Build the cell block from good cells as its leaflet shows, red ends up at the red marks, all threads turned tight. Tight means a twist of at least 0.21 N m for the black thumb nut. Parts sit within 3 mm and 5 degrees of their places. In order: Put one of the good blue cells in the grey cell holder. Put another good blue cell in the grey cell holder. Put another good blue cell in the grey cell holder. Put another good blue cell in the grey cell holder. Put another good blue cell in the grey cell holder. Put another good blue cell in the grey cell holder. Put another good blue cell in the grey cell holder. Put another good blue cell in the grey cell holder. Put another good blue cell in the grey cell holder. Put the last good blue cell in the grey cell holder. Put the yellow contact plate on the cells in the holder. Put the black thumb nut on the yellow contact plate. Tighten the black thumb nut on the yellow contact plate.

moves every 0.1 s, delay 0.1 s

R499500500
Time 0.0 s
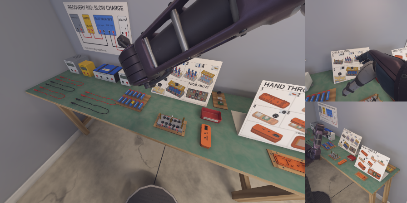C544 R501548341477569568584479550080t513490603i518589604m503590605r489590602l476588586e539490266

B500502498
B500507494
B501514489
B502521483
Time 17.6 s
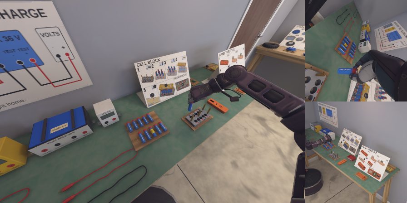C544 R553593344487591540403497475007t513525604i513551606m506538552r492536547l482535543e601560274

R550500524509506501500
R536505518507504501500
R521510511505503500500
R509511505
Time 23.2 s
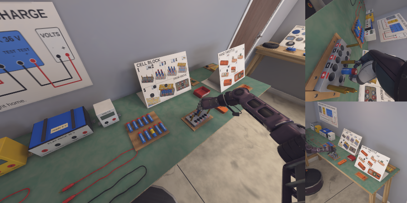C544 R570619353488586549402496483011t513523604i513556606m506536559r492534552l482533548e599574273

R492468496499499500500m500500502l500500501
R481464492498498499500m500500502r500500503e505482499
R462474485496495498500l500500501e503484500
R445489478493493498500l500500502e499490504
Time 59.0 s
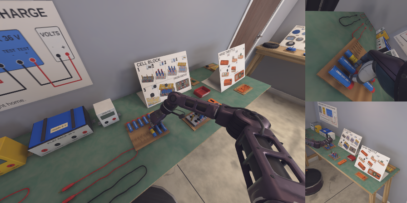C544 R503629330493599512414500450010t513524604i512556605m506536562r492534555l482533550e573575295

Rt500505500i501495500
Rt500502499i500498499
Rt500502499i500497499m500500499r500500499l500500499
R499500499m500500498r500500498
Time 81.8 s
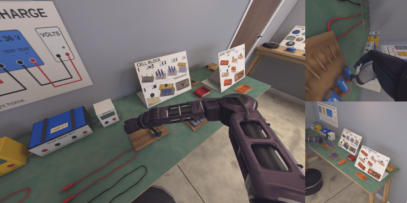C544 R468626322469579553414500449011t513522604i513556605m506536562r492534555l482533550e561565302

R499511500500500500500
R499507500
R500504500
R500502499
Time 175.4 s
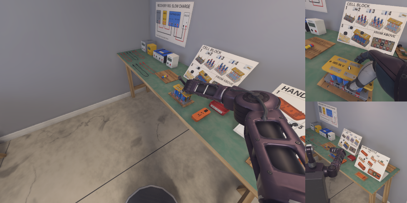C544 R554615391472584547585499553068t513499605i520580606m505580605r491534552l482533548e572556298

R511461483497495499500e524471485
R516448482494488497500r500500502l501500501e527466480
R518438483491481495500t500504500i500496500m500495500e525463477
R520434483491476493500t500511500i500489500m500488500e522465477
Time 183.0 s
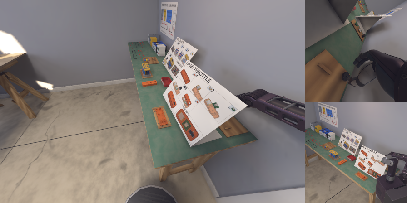C544 R611618353533594506484500599040t513513605i520566606m505565605r491534555l482533550e607556264

R500502499500502499500
hold
R499500499
hold
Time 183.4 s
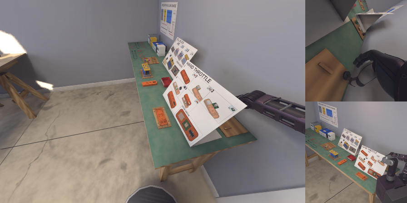C544 R612619353534594505485500599040t513513605i520566606m505565605r491534555l482533550e607557264

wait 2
R501503500
R504508501
R508515501
R510519502
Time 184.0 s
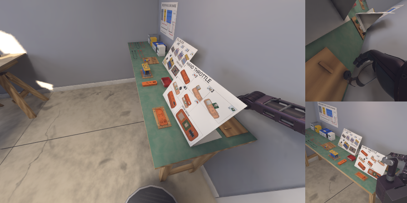C544 R613621353534594505485500599040t513513605i520566606m505565605r491534555l482533550e606558265

R509519501
R506515501
R502509500
R501505500
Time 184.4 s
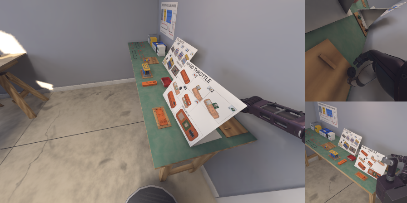C544 R617628354534594505485500599040t513513605i520566606m505565605r491534555l482533550e605562267

R500503499
hold
R499500499500499500500
hold
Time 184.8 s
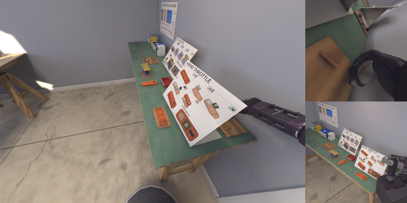C544 R617630354534594505485500599040t513513605i520566606m505565605r491534555l482533550e605563267

Rt500505500i500494500m500495500
hold
Rt500505500i500494500m500495500
Rt500505500i500495500m500495500
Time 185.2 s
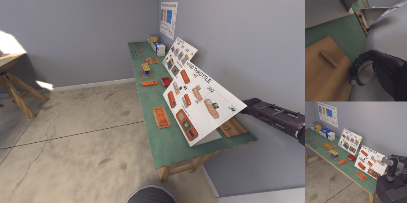C544 R617630354534594505484500599031t513517605i520561606m505561605r491534555l482533550e605563267

Rt500505500
Rt500506499i499496499m500497499
Rt501518495i499491497m500492497r500500498l500500498
Rt503527490i498486496m500487495
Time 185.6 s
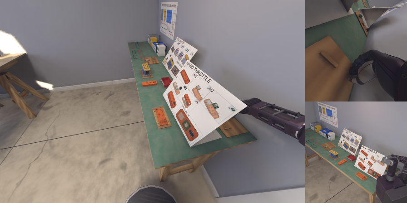C544 R617630354534594505484500599025t513520605i520557605m505558605r491534555l482533550e605563267

Rt502523492i499488497m500489496r500500497
Rm500488496l501500498
Rt502518494i498489497m499490496r500500498
Rt502515496i498491498m499492497r500500498l501500498
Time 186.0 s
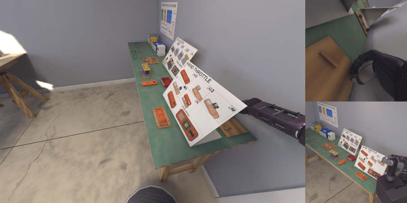C544 R617630354534594505484500599022t513522604i521556605m506558605r491534552l482533547e605563267

Rt501511497i499494498m500494498r500500498l500500498
R499498499t501508498i499495499m500496499r500500498
R497492499t501506499i499496499m500497499r500501498l500501498
R494483499t501507499m500496499
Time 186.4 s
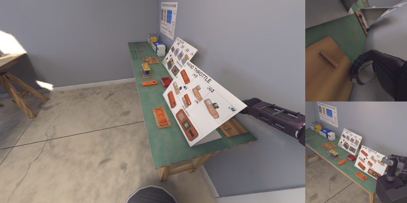C544 R617630354534594505484500599024t513521604i520556605m505557605r492533550l482533545e605562267

R487470499501499500500t501510498i499495499m500495499
R480458501501496501500t501512497i499494498r500501499l500501499
R479448512501489502500m500495498
R481443522501482503500t501510498i500495499r500501499e493480510
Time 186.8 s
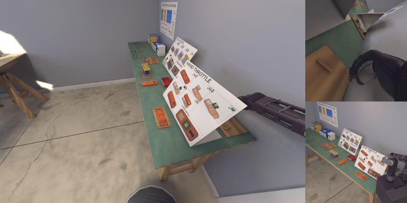C544 R612617354533594507481499598023t513521604i520556605m505557605r492535548l482534544e606556265

R483440527501478504500t501511498r500501499
R482437525501477503500t501513497i499493499m500494498
R481435518501479502500
R478434511500482501500t501512497i499494498
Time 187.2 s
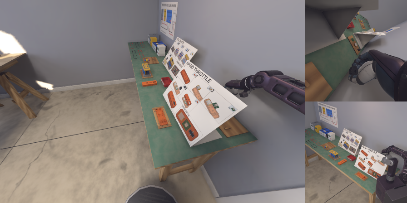C544 R605592365525595517453496588023t513521605i520556606m505557605r492536548l482535543e601549273

R474434502500487499500t500510498i499495499m500495499e487473510
R469437495500492498500t500508498i500496499m500496499e491468501
R463441490501497497500
R457445489502501498500t501507499m500496499
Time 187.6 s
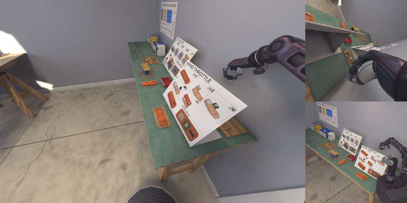C544 R594567366523595521439497579024t512520605i520556606m505557605r492536547l482535543e597538274

R453451493503503499500t501507499i499497499r500500501l500500501
R453458499503503500500
R460468503503503500500t501507499m500497499
R471479504502502501500t501506499r500500501e487485505
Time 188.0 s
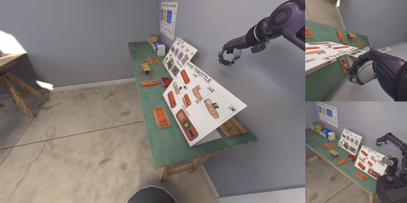C544 R576548364525594524442494581024t513520605i520556605m505557605r492536548l482535544e592528275

R483487503
R490492501501500501500l501499501
R494495500t500507498
R496497500
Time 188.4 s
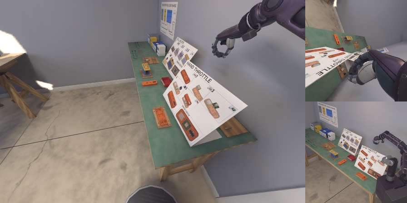C544 R570543365524594525443493582024t513520605i520556605m506557605r492536549l482534545e590525276

Rt500508498
Rt501511498i500495499m499495498l500501499
R498500499t501515496i499493498m499493497r500500499
Rt501516496i499492498m499492497r499500498
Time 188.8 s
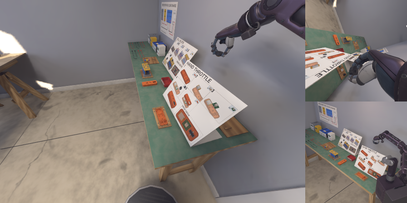C544 R570543366524594525443492582023t513520604i520556605m505557605r492536549l482534545e589525276

Rl500500499
Rt501515496m500493498 B500501500
Ri499493498r500501499 B502504498
Rt501514497 B504509496
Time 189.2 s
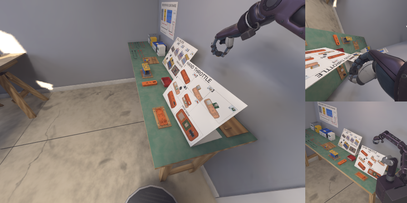C544 R570543366524594525443492582023t513521604i520556605m504557605r491536548l482535543e589525276

Rt501513497i499494499m500494498 B506514494
B507519492
Rt501511497l500501499 B509524490
Rt501510498i499495499m500495499 B512528488
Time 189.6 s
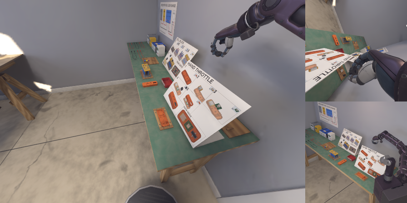C544 R569543366524594525443492582023t513521604i520556606m505557605r491536547l482535543e588525277

Rt500508499i499496499m500496499 B514532487
Rt500507499i500497499r500500501l500499501 B515537485
Rt500506499m500497499r500499501 B517541483
Rt500505499i500498499m500498499r500499502l501499502 B519545481
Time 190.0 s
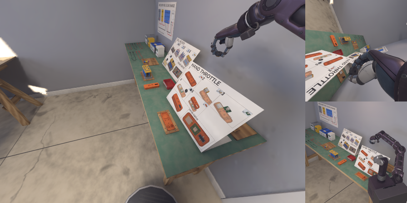C544 R569543366524594525443492582024t512520605i520556606m505557606r491536547l481535543e587525277

Rt500504499r500499502l501499502 B521549479
Ri500499500r500499503l501499503 B522552478
Rt501507499i499497500m500497499 B523554477
Rt501512497i499495499m500495498r500501500l500501500 B524558475
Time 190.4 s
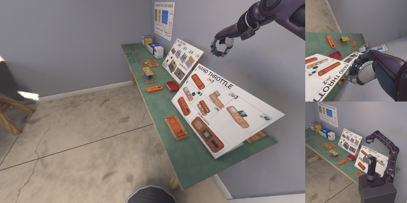C544 R569543366524594525443492582025t512519605i520556606m505557605r492535550l482533546e587525277

Rt501514497i499494498m500494498r500501498l500501498 B526560474
Rt501511497 B527563474
Rt501510498i499495499r500501498l500501498 B528564473
Rt501511498r500501498 B529567472
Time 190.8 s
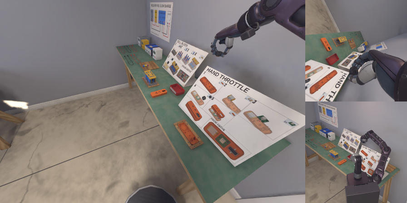C544 R569543366524594525443492582023t513521604i520556605m505557605r492536549l482534544e587525278

Rt501512497i499494499 B529568471
Rl500500499 B530570470
Rt501510498i500495499m500495499 B530570470
Rt500508498i500496499m500496499 B531571470
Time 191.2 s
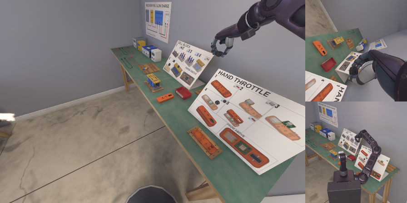C544 R570543366524594525443492582023t513521604i520556606m505557605r492537547l481535543e587525278

Rt500507499r500499500l501500500 B530570470
Rt500506499i499497499m500497499r500499501l501500501 B530571470
Rt500506499l501499502 B530571470
Rt501505499i499498499r500499502 B530569471
